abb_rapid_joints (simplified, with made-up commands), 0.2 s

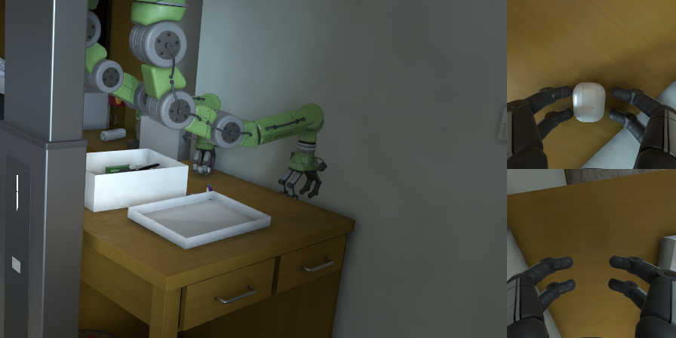R joints 12 17 41 44 135 128 -53, 587 -302 61, 0 2 -100, -100 8 1, 47, tips 18 -32 131, 18 31 130, -18 32 131, -18 -32 131. L joints 1 35 19 35 34 -107 -113, 645 208 4, 1 0 -100, 83 56 1, 53, tips 18 35 134, 18 -34 134, -18 -34 134, -18 34 134. Torso joints 669. Base. Camera -852 -1431 603, 71 66 -25, 70 -71 11
T_ROB_R: MoveAbsJ [12.2,16.9,41.1,44.1,135.4,128.2,-52.9], v10, fine, tool0;
T_ROB_R: g_MoveTo 47.1;
T_ROB_R: Set_thumb [18.5,-31.6,130.9];
T_ROB_R: Set_index [18.4,31.4,130.4];
T_ROB_R: Set_middle [-18.4,31.8,130.8];
T_ROB_R: Set_ring [-18.4,-31.7,130.8];
T_ROB_L: MoveAbsJ [1.1,35.5,18.7,34.8,34.1,-107.0,-113.2], v10, fine, tool0;
T_ROB_L: g_MoveTo 52.8;
T_ROB_L: Set_thumb [18.4,34.7,134.2];
T_ROB_L: Set_index [18.4,-34.1,134.1];
T_ROB_L: Set_middle [-18.4,-34.5,133.8];
T_ROB_L: Set_ring [-18.4,34.3,133.9];
Set_torso [668.8];
Set_base [0.0,0.0,0.0];

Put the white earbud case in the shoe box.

T_ROB_R: Set_thumb [18.5,-31.6,131.0];
T_ROB_R: Set_index [18.4,31.5,130.3];
T_ROB_R: Set_middle [-18.4,31.9,130.7];
T_ROB_R: Set_ring [-18.4,-32.0,130.6];
T_ROB_L: MoveAbsJ [1.1,35.0,19.1,35.1,34.3,-107.4,-113.1], v10, fine, tool0;
T_ROB_L: g_MoveTo 53.0;
T_ROB_L: Set_index [18.4,-34.4,133.5];
T_ROB_L: Set_middle [-18.4,-33.9,133.6];
T_ROB_L: Set_ring [-18.4,34.6,134.0];
Set_base [0.1,0.0,0.0];
